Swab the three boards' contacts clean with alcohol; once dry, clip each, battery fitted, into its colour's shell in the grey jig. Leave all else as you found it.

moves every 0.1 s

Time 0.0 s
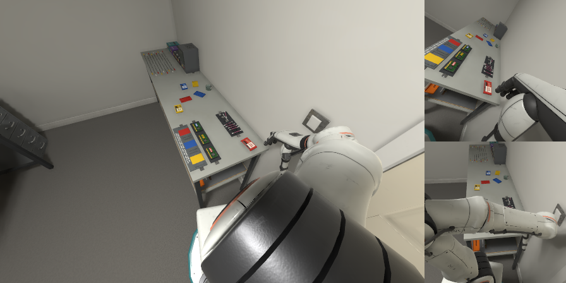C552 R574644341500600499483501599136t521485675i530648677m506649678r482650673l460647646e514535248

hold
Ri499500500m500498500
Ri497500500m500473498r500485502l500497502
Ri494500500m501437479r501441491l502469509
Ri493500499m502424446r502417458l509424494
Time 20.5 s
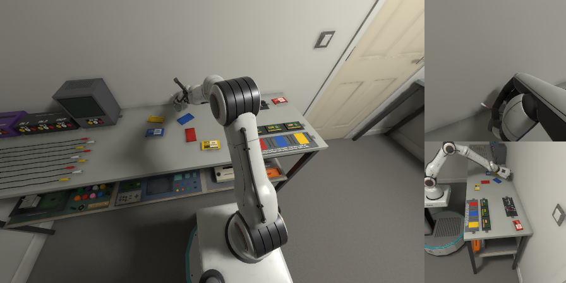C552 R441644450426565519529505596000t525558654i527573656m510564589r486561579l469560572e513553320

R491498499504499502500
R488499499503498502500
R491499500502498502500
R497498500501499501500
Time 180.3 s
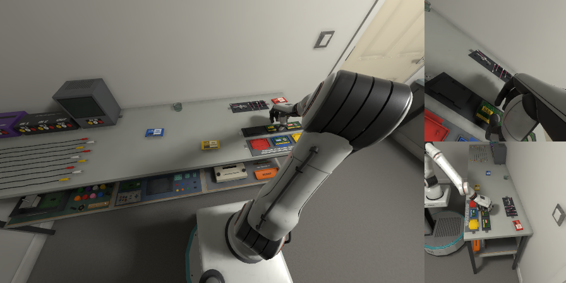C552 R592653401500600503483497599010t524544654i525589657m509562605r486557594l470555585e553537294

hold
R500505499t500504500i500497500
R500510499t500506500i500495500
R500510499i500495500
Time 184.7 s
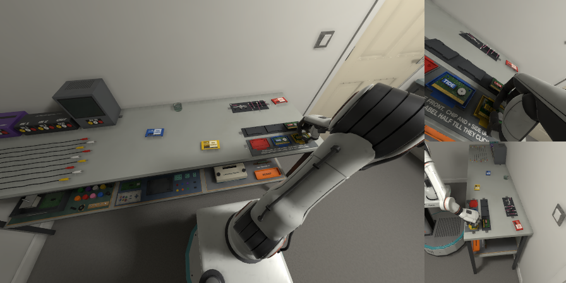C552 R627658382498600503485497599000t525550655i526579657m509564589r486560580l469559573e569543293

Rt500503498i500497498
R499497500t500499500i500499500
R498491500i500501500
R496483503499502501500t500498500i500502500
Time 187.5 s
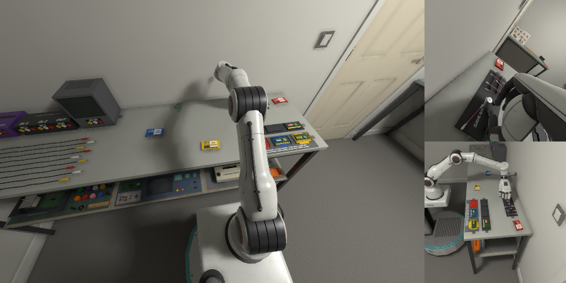C552 R550653447505600500599495516012t524543655i525591656m509561605r486557594l469556584e526567336

hold
hold
hold
R501499499
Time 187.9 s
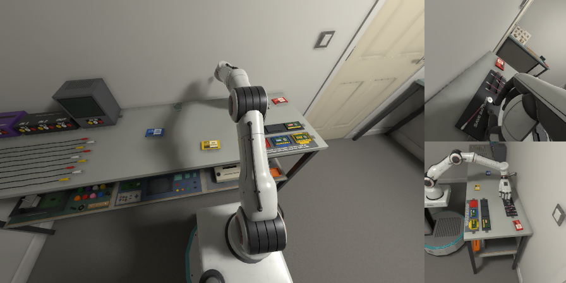C552 R550653447504600500599496517012t524543655i525591656m509561605r486557594l469556584e526567336

R502499499
hold
hold
hold
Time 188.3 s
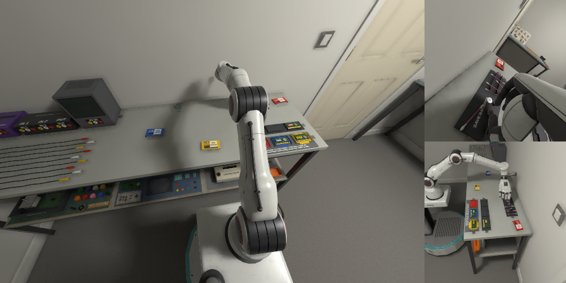C552 R550653447504600500599496517012t524543655i525591656m509561605r486557594l469556584e526567336

R500505499
R500510499
R500511499
R500506499
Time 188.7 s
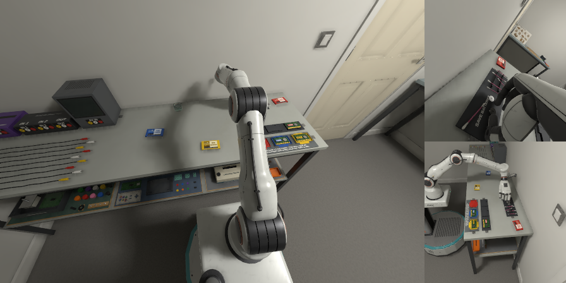C552 R550657447504600500599496517012t524543655i525591656m509561605r486557594l469556584e526568337

R500503499
hold
hold
hold
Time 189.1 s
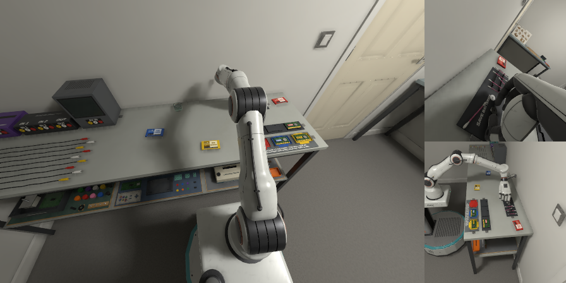C552 R550658447504600500599496517012t524543655i525591656m509561605r486557594l469556584e526568337

Rt500503500i500497500
Rt500505500i500495500
hold
Rt500503500i501495500
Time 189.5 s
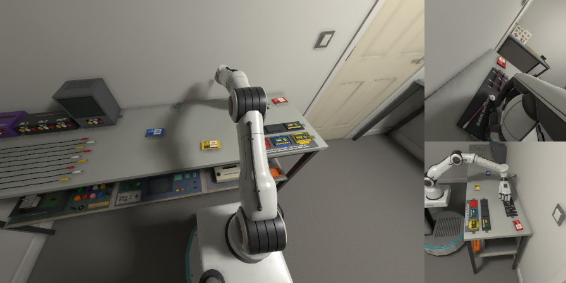C552 R550658447504600500599496517006t524547655i525587657m509561605r486557594l469556584e526568337

Rt500502500i501495500
Rt500502500i501495500
Rt500503500i500495500
Rt500499500i500498500
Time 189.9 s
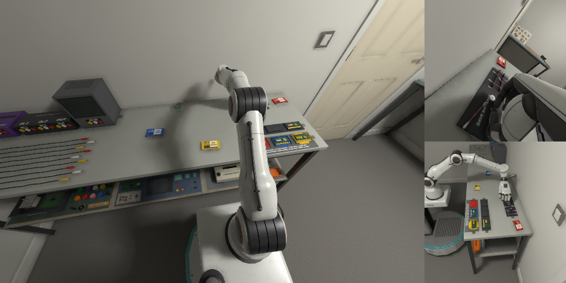C552 R550658447504600500599496517002t524549655i526582657m509561605r486557594l469556584e526568337

Rt500501498i500498498m500500499r500500499
Rt501503497i501496497m500500496r500500496l501501497
Rm500499495l501501496
Rt501505498i501495498m500500495r500500496
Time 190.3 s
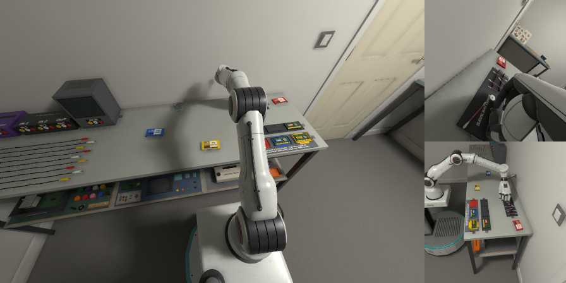C552 R550658447504600500599496517002t525548654i526582656m509561602r486557591l470556582e526568337

Rm500500495r500500496l501501497
Rm500500495r500500496l501501497
Rm500500496r500501496l501501497
Rm500500496r500501496l500501497
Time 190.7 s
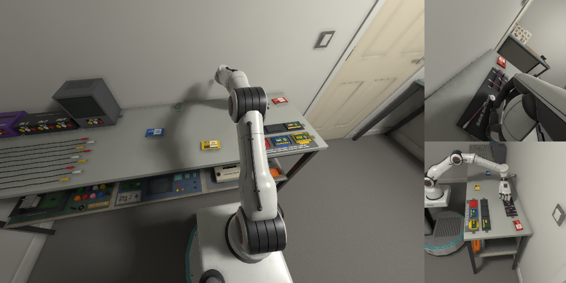C552 R550658447504600500599496517002t525548654i526582657m509561596r486558586l470558578e526568337

R500495499t500505499m500500496r499501496l500500497
R501490499m500501496r499501496l500501497
R504483497500498500500
R509479493500495500500m500502498r500502498l500501498
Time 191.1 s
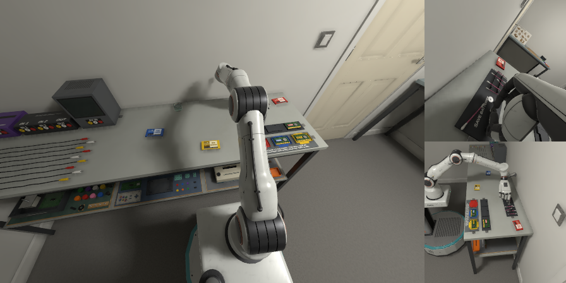C552 R551654447504600500598496518002t524548655i526582657m509562591r486559581l469559574e527566336

R519480485499490501500
R530484476499485501500m500501499r500502498
R540491469498480502500
R544494464497476503500
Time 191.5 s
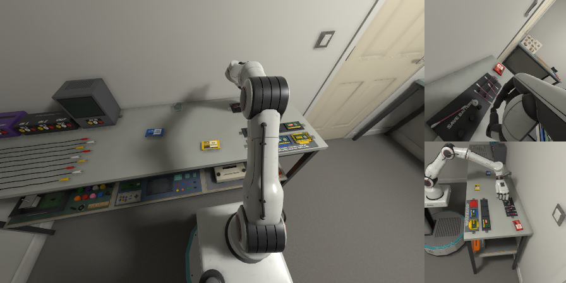C552 R562648438503600498592498539003t524549655i526582657m509564589r486561580l469559573e533552323

R549496461496474504500
R551496460497474504500
R546496465498477503500
R539496470498480503500
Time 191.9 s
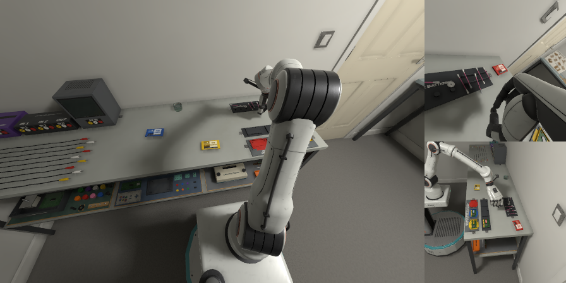C552 R582647422499600493571506570003t524549655i526582657m509564589r486561580l469559573e543541306

R535497472498482503500
R532498474499483503500
R531498475500484503500
R529499477500485502500
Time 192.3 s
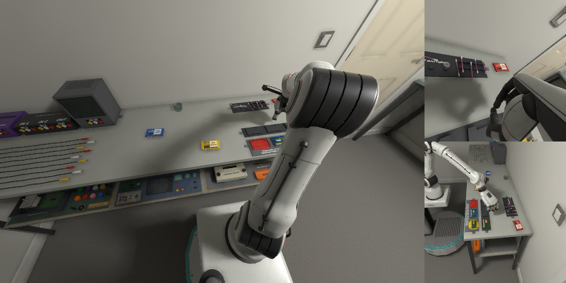C552 R596647411497599490550510586003t524549655i526582657m509564589r486561580l469559573e548538299

R529499477501485502500
R529500476502485502500
R528500477503485501500
R528501477503485500500
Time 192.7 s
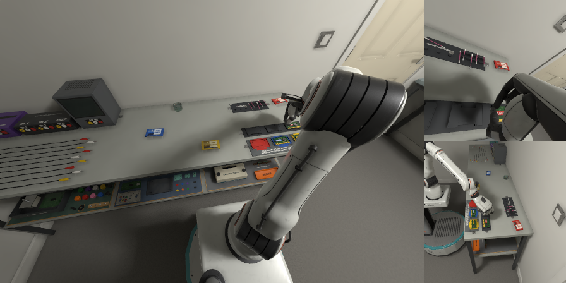C552 R609647401497600492529509595002t524549655i526582657m509564589r486561580l469559573e554538295

R529502476504484500500
R530502474505483500500
R530502474506483499500
R532505473505483498500
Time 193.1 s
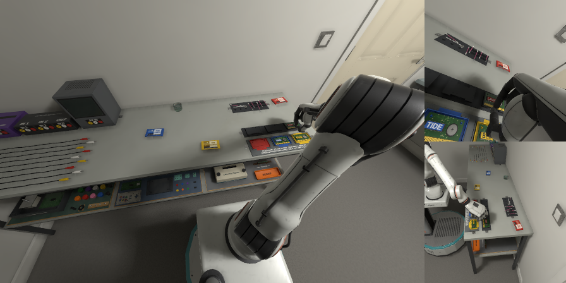C552 R622648391499600499505501600002t524549655i526582657m509564589r486561580l469559573e560539292

R533510472504482499500
R528513477503485499500
R515515488501492500500
R504512496500496500500
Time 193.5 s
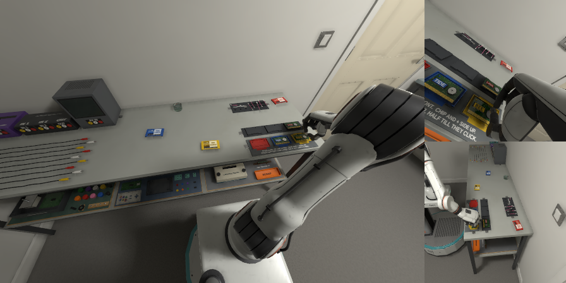C552 R633652383500600504485496599002t524549655i526582657m509564589r486561579l469559573e570543293

R500506499
R499500499499500499500
hold
hold
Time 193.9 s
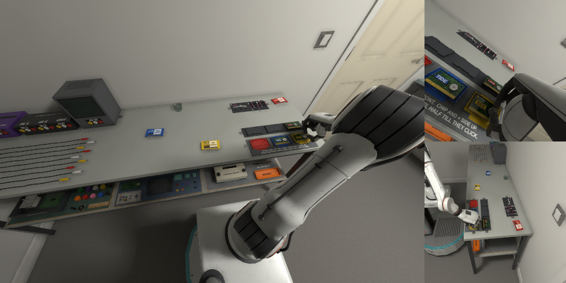C552 R633655382500600503483497599002t524549655i526582657m509564589r486561579l469559573e571544293

R500503500
R501506501
R501506501
R500504501
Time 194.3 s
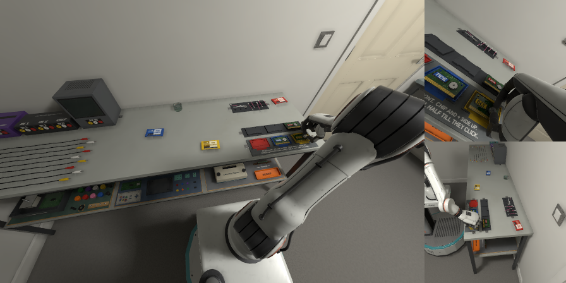C552 R634657382500600502483498599002t524549655i526582657m509564589r486561579l469559573e572545294

R499502500
R499501499
hold
hold
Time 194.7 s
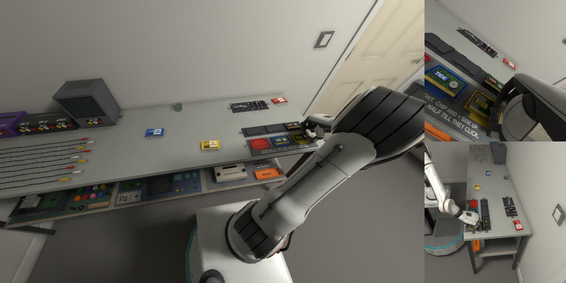C552 R634658382500600503483497599002t524549655i526581657m509564589r486561579l469559573e572545294

hold
hold
R499499500t501504498i500497498
R499498500t500501500i500499500
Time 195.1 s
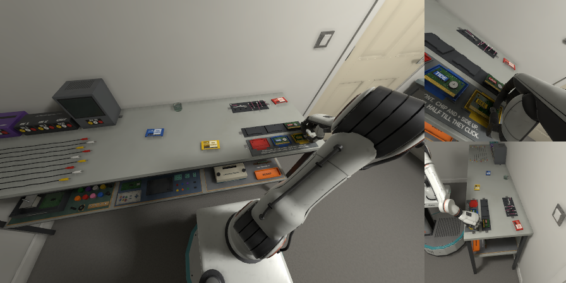C552 R634658382500600503483497599002t524549655i526582657m509564589r486561579l469559573e572545294

R499496500t500499500i500501500
R499494498500500501500t500498500
R500494492499500506500t500497500i500502500
R502495487499500510500i499505500m500499505r500498503l500499502
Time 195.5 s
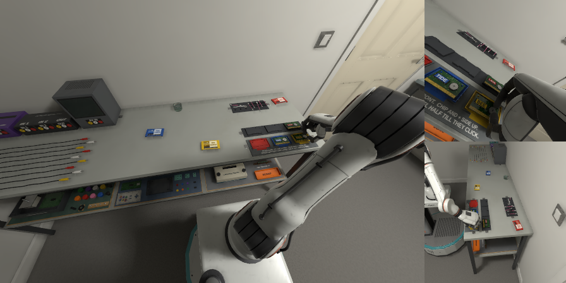C552 R634656381496600502484498599005t524547655i526583657m509564589r486561579l469559573e573545294

R502497490499500508500t500499500m500499508r500495505l500499505
Rm500500508r500498509l500499506
Rm500500509r500499505l501499503
Rm500499507r500500503l502497505
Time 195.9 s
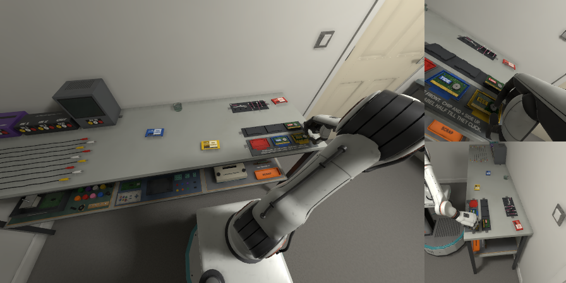C552 R634655379489599501484497599008t524546655i525587657m509563599r486557588l469558578e575546294

R499499499r500500503
Rm499500503r500500503l501498504
R498499499r500500503l500500503
Rr500500503
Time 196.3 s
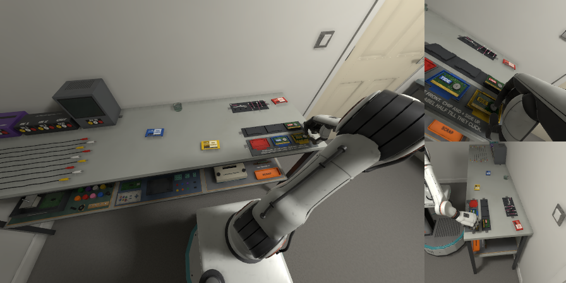C552 R634655379489599501484497599007t524546655i525588657m509562604r486557591l470555583e575546294

R498500500m500500501
Rr500500502
hold
hold
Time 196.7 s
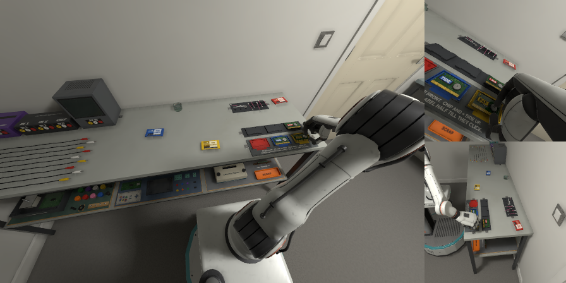C552 R633656379489599501484497599007t524546655i525588657m509561605r486557594l470555584e575546294

R499501496
R499503494
R500504495
R500504498
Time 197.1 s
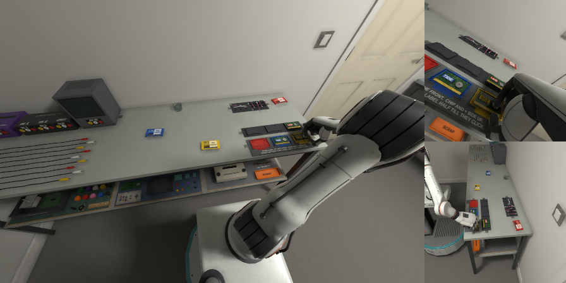C552 R633657377489599501484497599007t524546655i525588657m509561605r486557594l470555584e575546294

R499505499
R499506499
R499509499
R499511499
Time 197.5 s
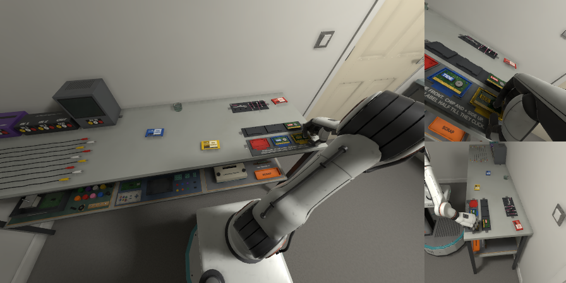C552 R634658378489599502484497599007t524546655i525587655m509561605r486557594l470555584e576547294

R499510498
Ri499501504
R499503497i499502505
R499496498
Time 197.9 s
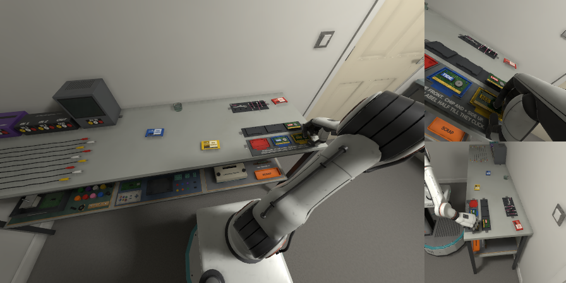C552 R634658378489599502484496599006t524546655i525586655m509561605r486557594l470555584e576547294

R499489499i499502505
R499485501i499502503
R499487501i500500499
hold
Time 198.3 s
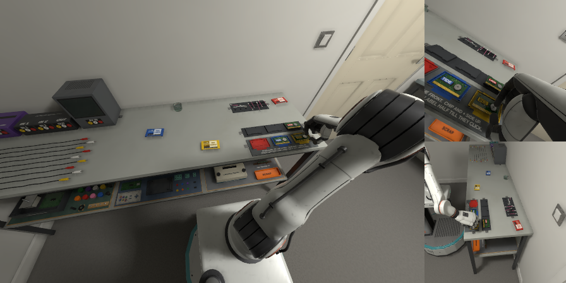C552 R633653378489599501484497599007t524546655i525588659m509561605r486557594l470555584e574545293

Ri500499498
hold
R499498500t500498500i500502499
R498494502
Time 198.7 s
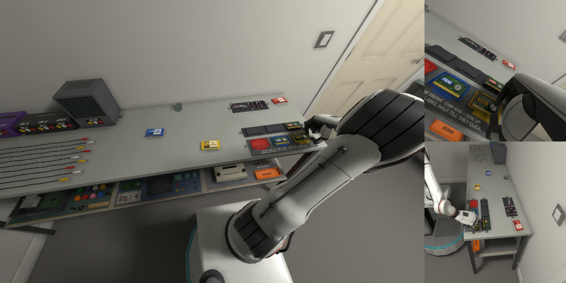C552 R633653378489599501484497599007t524546655i525587657m509561605r486557594l470555584e574545293

R496491506500500499500
R491491518500500497500
R486493531501500496500
R482496542501500496500
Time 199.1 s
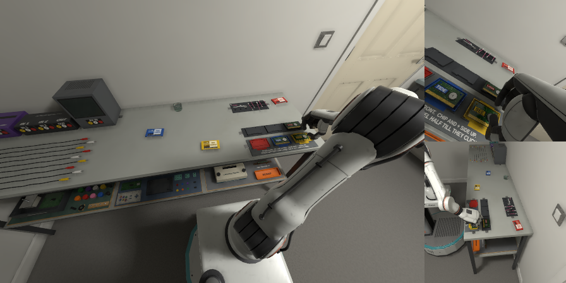C552 R630650385492600501484498599010t524544655i525589657m509562605r486557594l470555584e571545295

R480498547501500495500
R482501543501500495500
R485504534502500496500
R491508519502500497500
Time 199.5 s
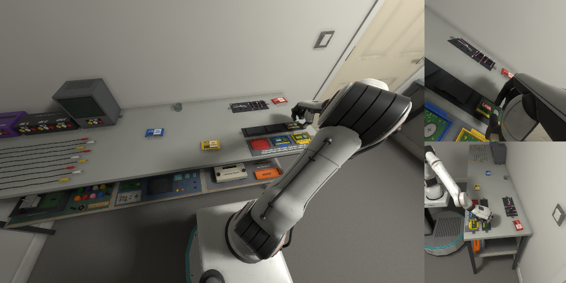C552 R624650402498600501483499599010t524544655i525589657m509562605r486557594l470555584e569547302

R496508509
R499504502
R499501500
hold
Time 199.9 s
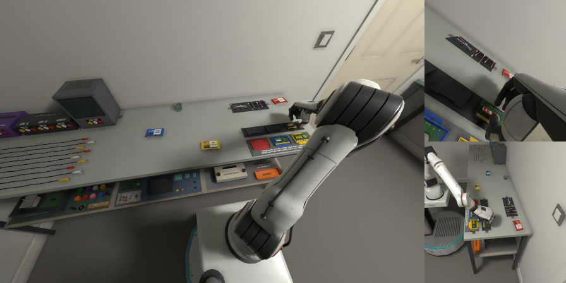C552 R623653406500600503483497599010t524544655i525589657m509562605r486557594l470555584e569548304

hold
R499505499t500506500i500495500
R499510499
R499510499i500495500
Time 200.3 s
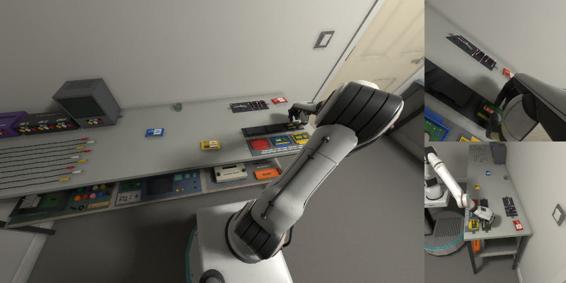C552 R623656406500600503483497599004t524548655i525586657m509561605r486557594l470555584e570548304

R500506499t501503500i501495500
R500503499i501494500
Rt500502500i501494500
Rt500499500i501495500
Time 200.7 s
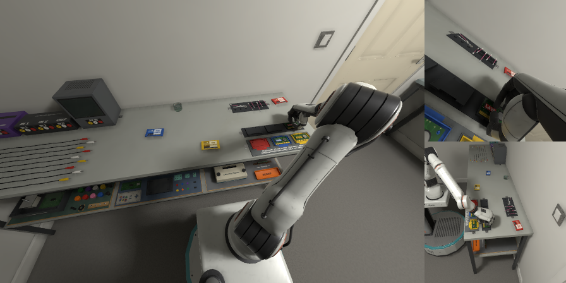C552 R623658406500600503483497599000t525551655i526580657m509561605r486557594l470555584e570549305

Rt500500499i500499499
Rt500503498i500498498m500500499r500500498l500500499
R499500499t500506497i500496497m500500495r500500496l501500496
Rr500500496
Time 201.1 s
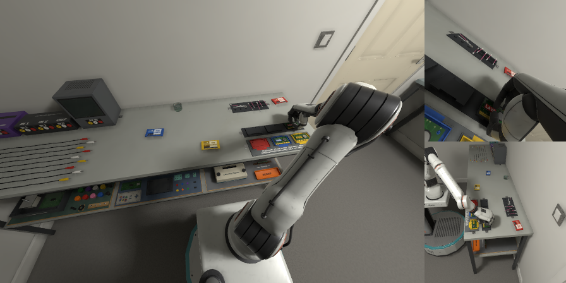C552 R623658406500600503483497599000t524550655i526580657m509562603r486557592l470555583e570549305

Rt501506497i501494497m500500495r500500496l501501496
Rm500500496r500500496l501501496
R499496500m500500496r500500496
R499493500m500500496r499501496l500501497
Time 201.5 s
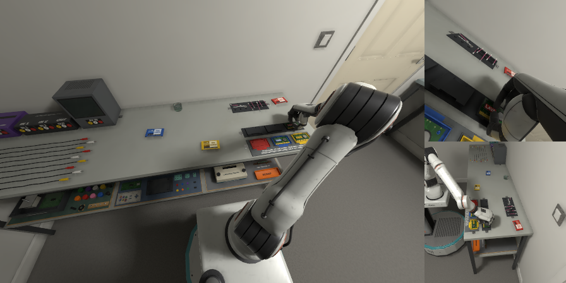C552 R623658406500600503483497599000t524550655i526580657m509562598r487557587l471556578e570549305

R499490499m500500496r499501496l500501497
R498488498m500500496r500501496l500501497
R494486496m500500496r500501497l500501497
R487486491
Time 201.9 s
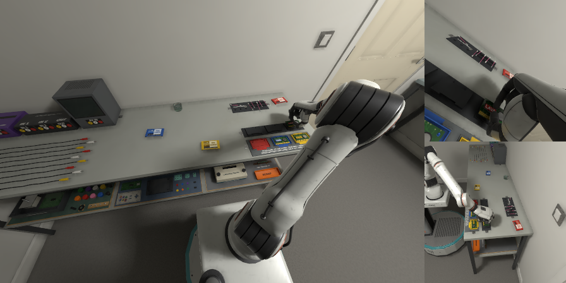C552 R622653405500600503483497599000t524550655i526580657m509562592r486558582l470558574e568547303

R471489482499500501500m500501497r499502498l500501498
R456493473
R447497468499500501500m500502499r499502499l500501499
R447498467499500501500
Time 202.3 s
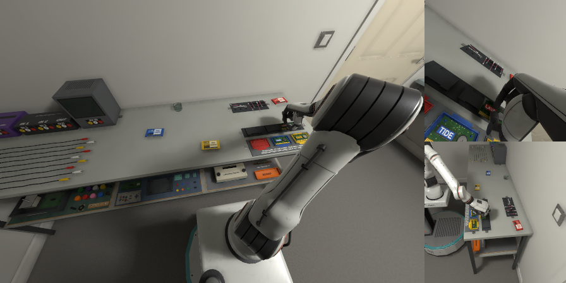C552 R608650397499600503484497599000t524550655i526580657m509563589r486559580l469559572e557538293

R446499467498500502500r500502499
R447500467
R446500467498500502500
R447500467
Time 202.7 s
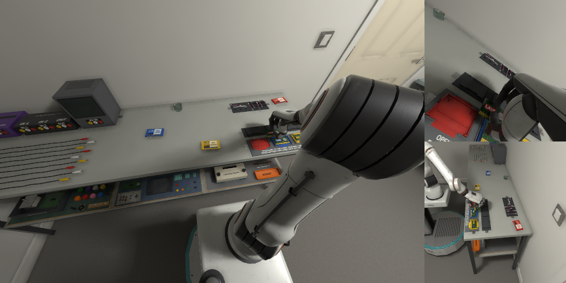C552 R582650381498600501485498599000t524550655i526580657m509564589r486561579l469560572e543532277

R453503471498500502500
R462507476
R477510486
R489511494
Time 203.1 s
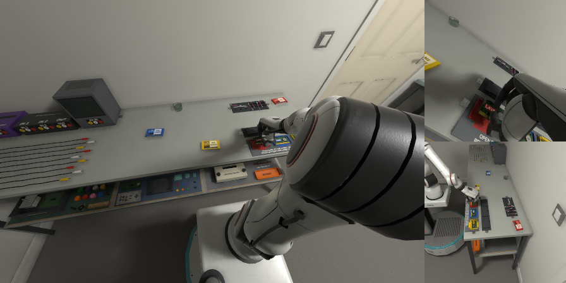C552 R566653371497600500485499599000t524550655i526580657m509564589r486561579l469560572e535531266

R497507498
hold
hold
hold
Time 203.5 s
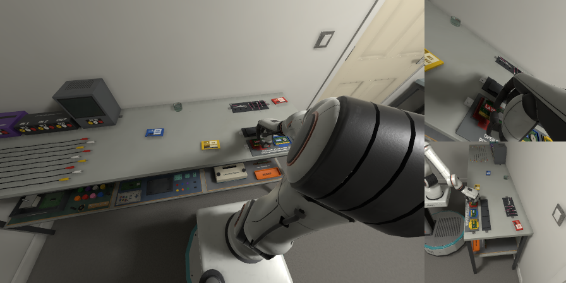C552 R565655371496600500485500599000t524550655i526580657m509564589r486561579l469560572e535531267

hold
R500500500
R500501500
R500504500501498499500
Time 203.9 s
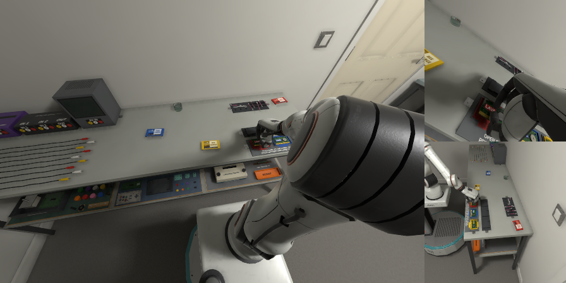C552 R565655371496600500485500599000t524550655i526580657m509564589r486561579l469560572e535531267

R500505499502498499500
R500505499
R500504499
R500503500
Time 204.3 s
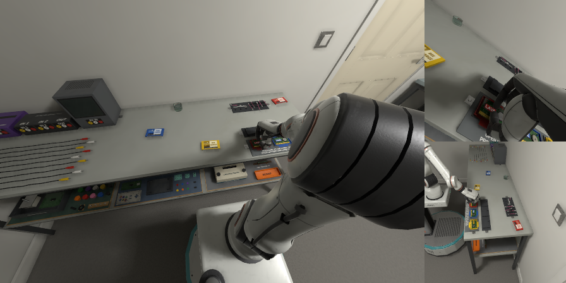C552 R566657371497600501483498598000t524550655i526580657m509564589r486561579l469560572e536531268

R500502500
R500502500
hold
hold
